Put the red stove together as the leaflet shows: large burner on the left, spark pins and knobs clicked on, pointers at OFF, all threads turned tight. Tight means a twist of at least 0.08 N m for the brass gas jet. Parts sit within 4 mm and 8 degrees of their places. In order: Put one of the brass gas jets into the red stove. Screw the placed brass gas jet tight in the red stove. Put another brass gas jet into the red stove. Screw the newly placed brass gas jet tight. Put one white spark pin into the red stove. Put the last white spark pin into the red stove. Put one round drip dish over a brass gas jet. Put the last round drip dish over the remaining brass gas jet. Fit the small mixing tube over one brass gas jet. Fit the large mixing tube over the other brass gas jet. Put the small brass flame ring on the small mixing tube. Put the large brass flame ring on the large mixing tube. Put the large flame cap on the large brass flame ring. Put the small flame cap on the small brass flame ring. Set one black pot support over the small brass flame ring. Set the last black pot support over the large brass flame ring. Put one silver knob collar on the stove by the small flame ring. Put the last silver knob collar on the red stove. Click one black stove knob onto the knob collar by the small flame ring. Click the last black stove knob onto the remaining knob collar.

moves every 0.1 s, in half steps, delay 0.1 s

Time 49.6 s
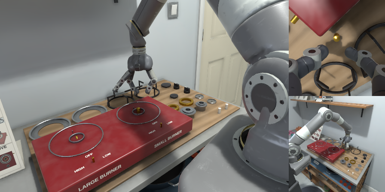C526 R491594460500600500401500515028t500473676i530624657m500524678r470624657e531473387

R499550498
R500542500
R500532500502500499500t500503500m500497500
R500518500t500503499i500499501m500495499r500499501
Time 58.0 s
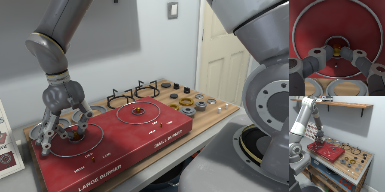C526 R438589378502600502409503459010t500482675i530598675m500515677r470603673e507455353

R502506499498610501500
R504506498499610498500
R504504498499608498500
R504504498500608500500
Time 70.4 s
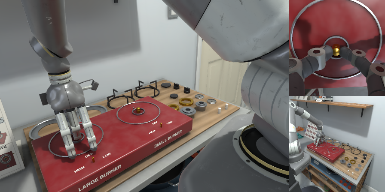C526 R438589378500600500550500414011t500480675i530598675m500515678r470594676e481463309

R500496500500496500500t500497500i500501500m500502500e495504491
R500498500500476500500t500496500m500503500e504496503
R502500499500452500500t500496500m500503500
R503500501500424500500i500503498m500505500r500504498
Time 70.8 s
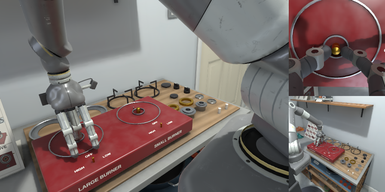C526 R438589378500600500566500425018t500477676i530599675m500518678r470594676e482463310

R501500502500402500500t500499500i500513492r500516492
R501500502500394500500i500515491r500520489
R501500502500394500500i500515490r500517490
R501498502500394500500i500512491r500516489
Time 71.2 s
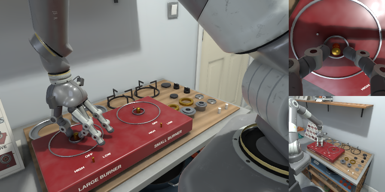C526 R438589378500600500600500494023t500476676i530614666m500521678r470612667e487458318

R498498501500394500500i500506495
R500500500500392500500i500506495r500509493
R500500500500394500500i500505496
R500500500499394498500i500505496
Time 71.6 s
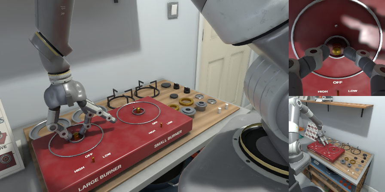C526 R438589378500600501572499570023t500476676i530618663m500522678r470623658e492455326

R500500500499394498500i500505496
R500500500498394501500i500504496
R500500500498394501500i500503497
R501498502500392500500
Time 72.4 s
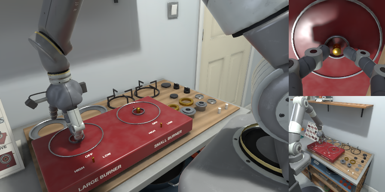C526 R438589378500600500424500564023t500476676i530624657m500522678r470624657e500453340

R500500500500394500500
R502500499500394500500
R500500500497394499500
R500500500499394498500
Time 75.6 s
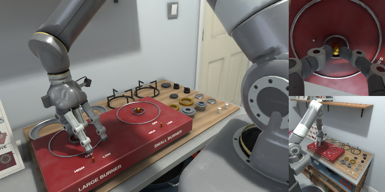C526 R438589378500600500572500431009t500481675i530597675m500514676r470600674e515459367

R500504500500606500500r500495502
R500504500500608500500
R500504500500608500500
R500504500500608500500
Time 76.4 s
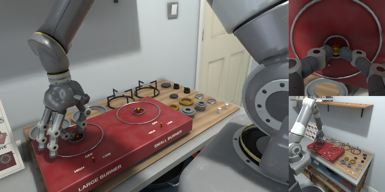C526 R437589378500600500426500433009t500481675i530594676m500514676r470595676e508455355

R502504499500612500500
R502504499500612500500
R504504498500612500500
R504504498500612500500
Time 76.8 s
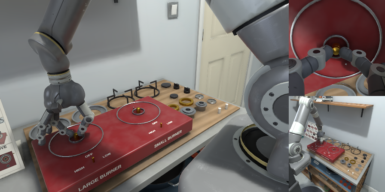C526 R438589379500600500401500512009t500481675i530594676m500514677r470595676e505454348

R504504498500612500500
R503504496500612500500
R503504496500612500500
R503504496500612500500
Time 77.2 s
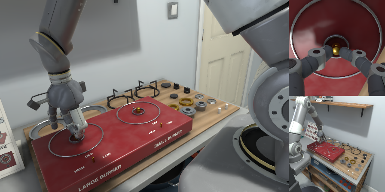C526 R438589379500600500445500583009t500481675i530594676m500514677r470595676e501453342

R503504496500612500500
R500504496500612500500e484500475
R500504496500612500500
R500504496500612500500
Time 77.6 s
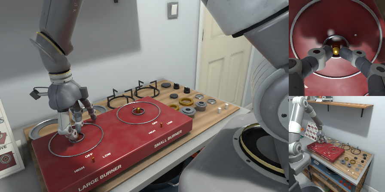C526 R438589378500600500527500596009t500481675i530594676m500514677r470595676e497453336

R500504496500604500500
R498504496500592500500
R498504496500576500500
R498504496502556499500
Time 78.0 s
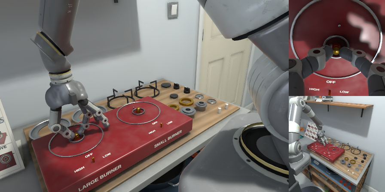C526 R438589378500600500583500556009t500481675i530594676m500514677r470595676e494454330

R498504496502534499500t500511496m500480491
hold
hold
Rt500510496m500481491
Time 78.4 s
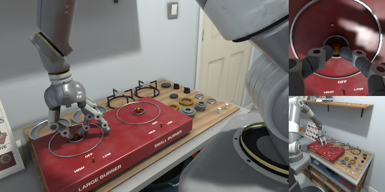C526 R438589378500600501590500543009t500482675i530594676m500514677r470595676e493454328

R500502500t500505498m500491496
R500500500t500499500m500500501
Rt500498500m500502500
Rt500500501i500530481m500499500r500530481
Rt500506498i500525485m500490496r500525485
R501500502t500512496i500514492m500482493r500513492
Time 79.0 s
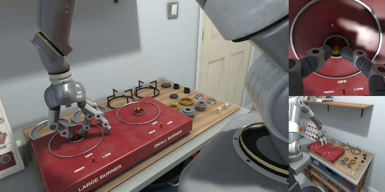C526 R438589378500600501590500543012t500480675i530614665m500515677r470615665e493454328

Rt500513495i500494504m500480492r500495503
Rt500513495i500492505r500492506
R500504500500504500500t500513495i500492505r500492505
R500506500500512500500i500492505r500492505
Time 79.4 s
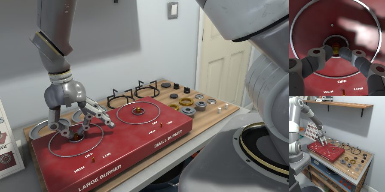C526 R438589378500600500591500542009t500481675i530609668m500513677r470610668e493454328

R500506500500528500500r500492505
R500506500500544500500i500494504r500492505
R500506500500552500500i500493504r500492504
R501504502500550500500i500493504r500495503
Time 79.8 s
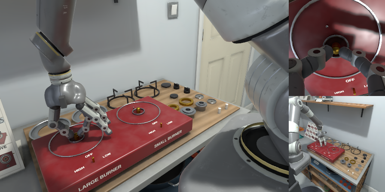C526 R438589378500600500599500514009t500481675i530602673m500513677r470600674e491455325

R499504503500530500500i500493503r500497501
Ri500495502r500497501
hold
hold
R500502504t500506498m500490497
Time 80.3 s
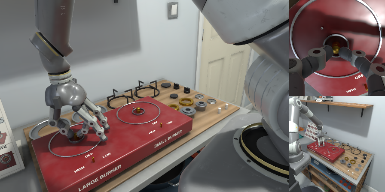C526 R438589377500600500600500501008t500482675i530595676m500513677r470595676e491455324

R500500504t500499500i500501500m500499500r500501500
R500498504t500498500m500501500
R500496504t500497500m500503500
R502486504t500497500m500503500
R505476502t500501500m500499500
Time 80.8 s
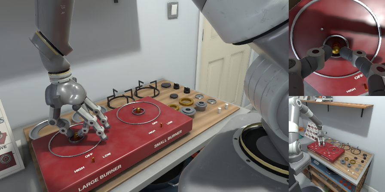C526 R438588378500600500600500501013t500479675i530596676m500516677r470597676e492455324

R523470508t500498500i500510494m500504500r500511494
R544470519500498500500t500498500i500517491m500505500r500517490
R569476531500496500500i500517490r500516490
R588484537499494498500t500498501i500516490m500504501r500516489
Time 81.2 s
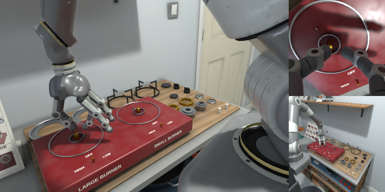C526 R445582381500600500600500502019t500477675i530607670m500519677r470608670e499449324

R594490540499494498500i500513490r500513490
R595494542499494498500i500511492r500510492
R594496540499492498500t500499500r500506495
R594496540501492497500i500503497
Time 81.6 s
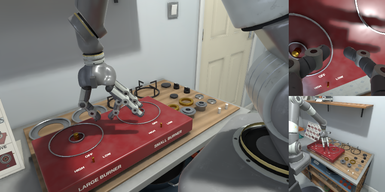C526 R466580390500600500600500507023t500476676i530623659m500522678r470622659e509445329

R594498540501492497500i500501499
R594498540501490497500i500503497
R594500540501490497500
R592500541499490498500
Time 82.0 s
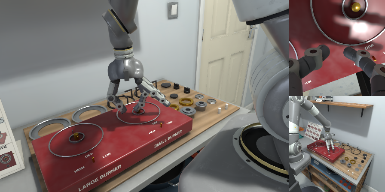C526 R488579399501600501599499514024t500475676i530622659m500522678r470625657e516442333

R592500541499490498500
R592500541502490499500
R594500540502490499500
R594500540501490497500
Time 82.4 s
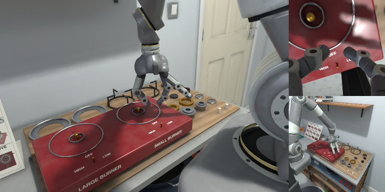C526 R508579408501600501597498522024t500475676i530622659m500522678r470625657e523441339

R594500540501492497500
R594500540501492497500
R594498540501490497500
R592500541501490497500
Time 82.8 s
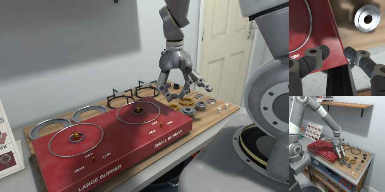C526 R530579417503600501595497530024t500475676i530622659m500522678r470625657e528442346

R592502541501490497500
R594502540502490499500
R594502540502492499500
R594504540501492497500
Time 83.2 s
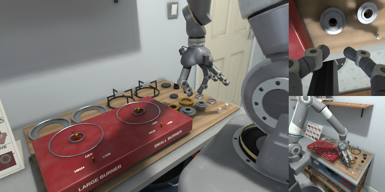C526 R551579426503600502593496537024t500475676i530622659m500522678r470625657e533445355

R592510541501492497500
R592514541502494499500
R589520539502494499500
R581526533502494499500
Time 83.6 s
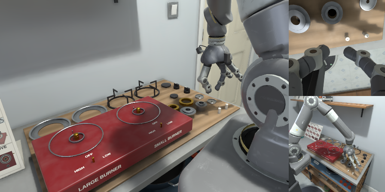C526 R572582436504600502590496542024t500475676i530622659m500522678r470625657e540450366

R567532528
R553536522502498499500
R534538513
R518534508
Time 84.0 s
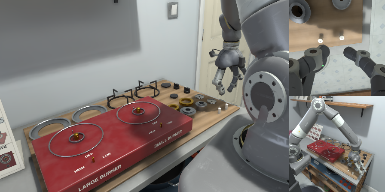C526 R586589442504600502589496545024t500475676i530622659m500522678r470625657e546457375

R506522503
R503512501
hold
hold
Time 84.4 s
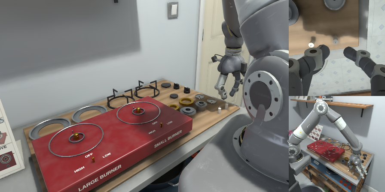C526 R587594442504600503589495545024t500475676i530622659m500522678r470625657e547459377

hold
R500510500
R500522500
R500536500
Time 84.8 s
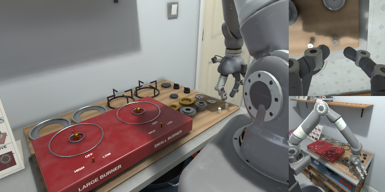C526 R587596442504600503589495545024t500475676i530622659m500522678r470625657e547460379

R500544500500498500500
R500540500
R502530499t500503500i500503498m500497500
R500518500t500503499i500502498m500495498
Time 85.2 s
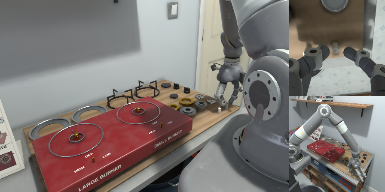C526 R587605442504600503589495546023t500475676i530623659m500522678r470625657e548464383

R499510498t500503500i500502498m500498500
Rt500504499i500499500m500495498
R500500500t500499500i500501499m500501501
Rt500504499i500499501m500494498r500499501
Rt500502500i500502499m500499501r500500499
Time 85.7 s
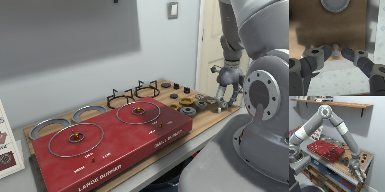C526 R587606442504600503589495546016t500478675i530624658m500518677r470625657e548465383

Rt500504501m500497501
Rt500503501m500498502
Rt500504501m500496501
Rt500505500m500495500
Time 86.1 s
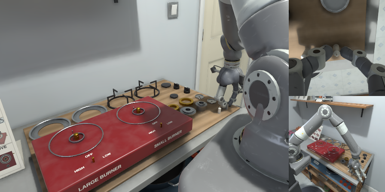C526 R587606442504600503589495546010t500482676i530625657m500515678r470620661e548465383

Rt500503499m500495498r500504496
Rt500506497i500496503m500489495r500502498
Rt500510495i500492507m500482491r500498502
Rt500511495r500495504
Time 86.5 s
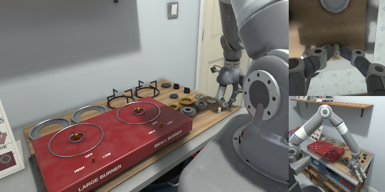C526 R587606442504600503589495546007t500483676i530623659m500514678r470618663e548465383

Rt500512495i500492506m500482492r500494505
Ri500492506r500493505
Ri500492506
Ri500492505r500496502
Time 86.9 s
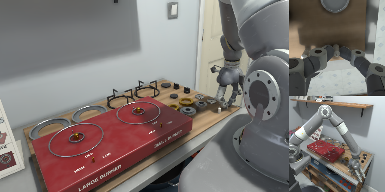C526 R587606442504600503589495546006t500484676i530613666m500513678r470610669e548465383

R500496500i500492505
R500488500i500496503
R499476498i500494503r500504498
R495460498
